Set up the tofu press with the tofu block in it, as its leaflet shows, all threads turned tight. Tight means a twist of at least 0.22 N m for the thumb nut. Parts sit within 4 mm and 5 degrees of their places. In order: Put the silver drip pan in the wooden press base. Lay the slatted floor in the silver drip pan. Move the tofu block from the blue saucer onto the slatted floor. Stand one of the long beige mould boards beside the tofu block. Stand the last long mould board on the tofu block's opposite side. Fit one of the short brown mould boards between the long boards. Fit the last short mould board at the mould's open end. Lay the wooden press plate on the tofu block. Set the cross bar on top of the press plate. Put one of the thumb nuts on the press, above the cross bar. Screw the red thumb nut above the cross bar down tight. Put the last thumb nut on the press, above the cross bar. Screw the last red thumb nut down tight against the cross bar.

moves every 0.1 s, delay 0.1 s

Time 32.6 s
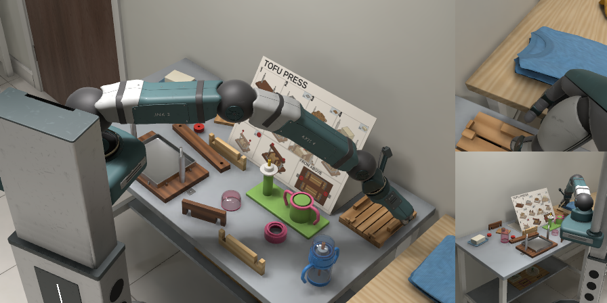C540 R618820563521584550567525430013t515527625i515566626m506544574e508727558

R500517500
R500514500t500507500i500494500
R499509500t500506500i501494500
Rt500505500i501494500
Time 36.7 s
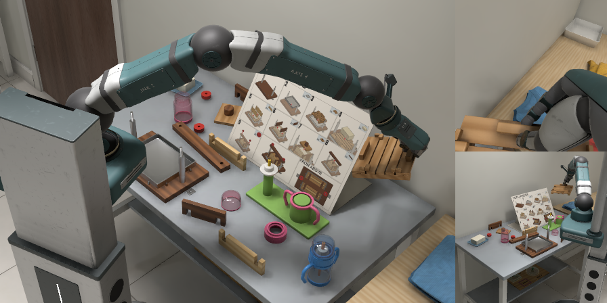C540 R615759562520588542579511439000t511535624i516556625m507545562e495689558

R500484501t510525490i503481492
hold
hold
Rt508526490i499480491
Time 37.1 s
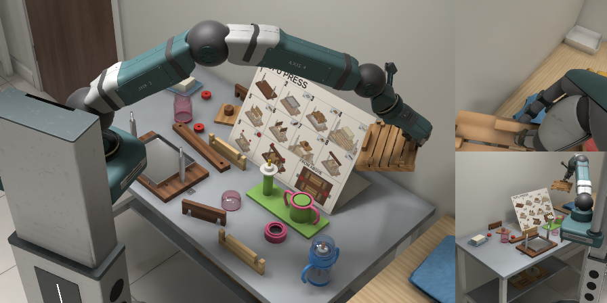C540 R616755562520589542580510440000t513536624i522556625m507545562e494687559

hold
Rt510524490i499479490 B498500504
B493500511
Rt511524490i502480491 B488500520
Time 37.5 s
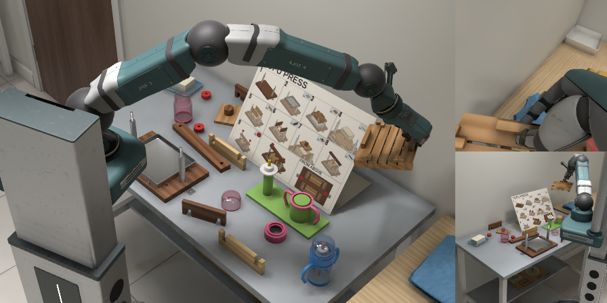C540 R615755564519589542580510441000t514536625i516557625m507545562e493687558

R498499500 B483500528
B479499536
Rt504526489 B475499544
R499499501 B471499550
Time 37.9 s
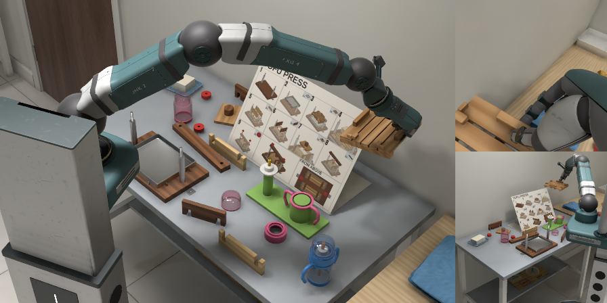C540 R609755576515589544586510450001t519535625i519557625m507545562e488687558

B467498555
R500499501 B463498562
B460497567
B457497571
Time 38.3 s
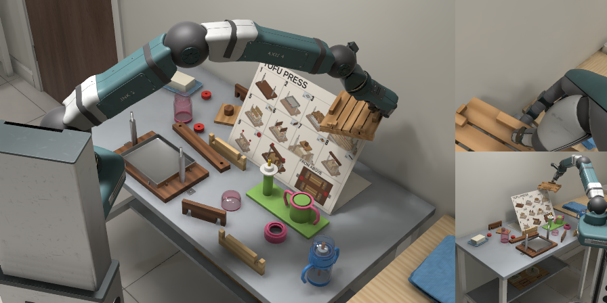C540 R592755599506589546594510469000t518535625i519557625m507545562e479687556

R499499501 B454497575
B452496577
R499499501 B451496581
B450496582
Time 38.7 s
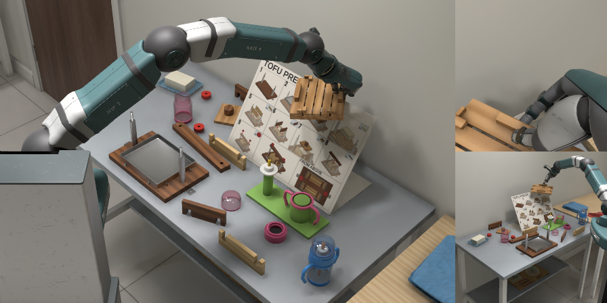C540 R572755617496589546599510489000t518535625i519557625m507545562e469687551

B449496582
B449495584
B450496582
B450496580
